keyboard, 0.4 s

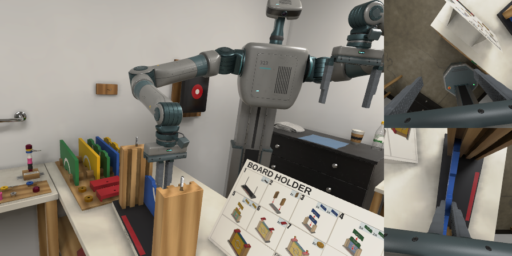R -57 397 705, 0 100 0, -86 0 -52, 14. L 501 55 769, 0 100 0, -100 0 6, 128. Base. Camera 551, 2 24 97, 100 -10 0

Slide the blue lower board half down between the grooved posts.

R> f5 x14
